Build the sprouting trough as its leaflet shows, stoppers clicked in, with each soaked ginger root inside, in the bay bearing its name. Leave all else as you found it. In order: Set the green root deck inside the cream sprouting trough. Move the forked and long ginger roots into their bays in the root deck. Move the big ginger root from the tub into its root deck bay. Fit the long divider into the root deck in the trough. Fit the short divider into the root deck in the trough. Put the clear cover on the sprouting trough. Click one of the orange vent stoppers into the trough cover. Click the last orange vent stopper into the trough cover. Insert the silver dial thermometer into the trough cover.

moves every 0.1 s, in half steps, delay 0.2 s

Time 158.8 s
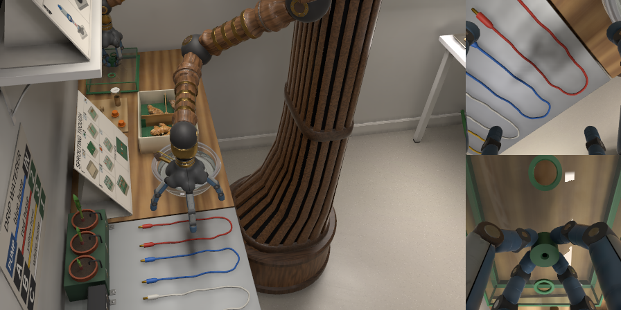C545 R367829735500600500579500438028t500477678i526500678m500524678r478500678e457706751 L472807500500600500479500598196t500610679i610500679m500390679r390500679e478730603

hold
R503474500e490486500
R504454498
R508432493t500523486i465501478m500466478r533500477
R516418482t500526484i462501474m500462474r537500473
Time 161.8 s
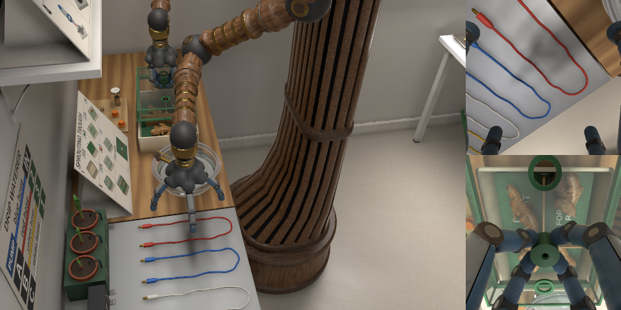C545 R439801654500600500580500440028t500477677i525500678m500524678r478500678e454697751 L472807500500600500479500598196t500610679i610500679m500390679r390500679e478730603

R501494498
hold
R501496498
R501498498
hold
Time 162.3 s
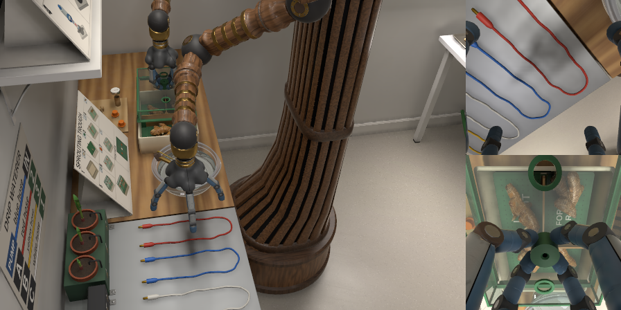C545 R439801654500600500580500440028t500477677i525500678m500524678r478500678e454697751 L472807500500600500479500598196t500610679i610500679m500390679r390500679e478730603

hold
Ri458501470m501459471
hold
R503496492
R506498479
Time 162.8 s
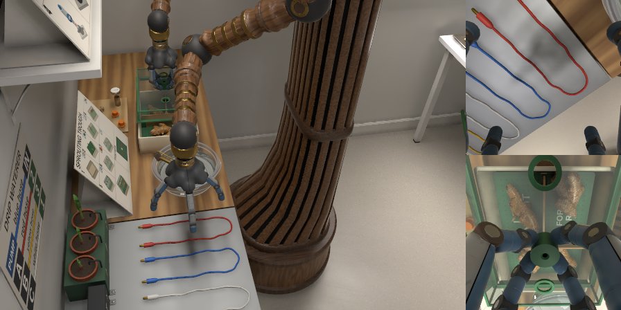C545 R438802654500600500580500440028t500477677i526500678m500524678r478500678e454697751 L472807500500600500479500598196t500610679i610500679m500390679r390500679e478730603

R509498463
R510500449501500498500
R509500446
R511502450
R510506465
